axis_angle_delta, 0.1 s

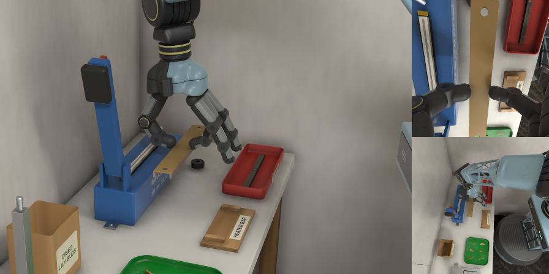R 570 -149 935, -10 2 -99, -98 17 10, 26, tips 0 -26 158, 30 97 176, 0 23 160, -30 97 176. Base. Camera 430 1016 1428, 8 -92 -37, -99 -10 3

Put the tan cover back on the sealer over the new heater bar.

position: 3.6 -3.8 1.4; rotation: -0.42 -0.91 0.00 0.7; gripper: 1.1; thumb: 0.0 0.8 -0.3; index: 0.0 -0.2 0.1; middle: 0.0 -1.3 -0.6; ring: 0.0 0.0 0.0
base: 0.0 0.0 0.0
